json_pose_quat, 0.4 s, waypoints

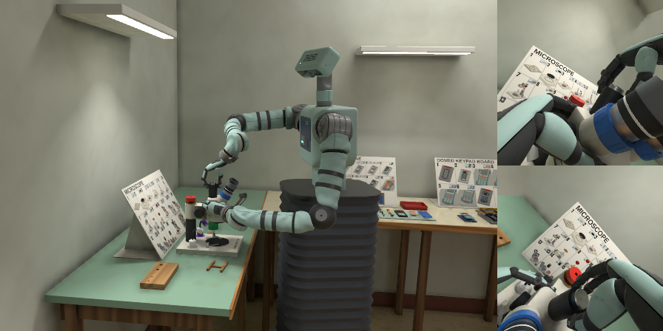R 454 29 257, 0 0 -100, 98 -21 0, 28, tips 3 18 104, 21 59 105, 3 58 105. L 436 57 189, -8 -99 -13, -99 10 -12, 72, tips 13 4 105, 20 -82 106, 5 -79 107. Base. Camera 460 1665 631, -9 -98 -17, -100 9 2
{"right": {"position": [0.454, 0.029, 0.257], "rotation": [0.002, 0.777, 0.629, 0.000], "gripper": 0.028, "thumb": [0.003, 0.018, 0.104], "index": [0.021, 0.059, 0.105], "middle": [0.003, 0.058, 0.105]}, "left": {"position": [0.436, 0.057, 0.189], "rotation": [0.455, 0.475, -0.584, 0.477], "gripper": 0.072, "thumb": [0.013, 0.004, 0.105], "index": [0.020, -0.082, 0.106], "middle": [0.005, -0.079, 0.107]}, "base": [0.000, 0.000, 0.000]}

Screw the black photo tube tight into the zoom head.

{"right": {"position": [0.454, 0.030, 0.257], "rotation": [0.002, 0.706, 0.708, -0.001], "gripper": 0.041, "thumb": [0.012, 0.015, 0.104], "index": [0.020, 0.063, 0.105], "middle": [0.004, 0.062, 0.105]}, "left": {"rotation": [0.453, 0.474, -0.584, 0.478], "gripper": 0.057, "thumb": [0.011, -0.025, 0.106], "index": [0.020, -0.069, 0.108], "middle": [0.005, -0.059, 0.105]}, "base": [0.000, 0.000, 0.001]}
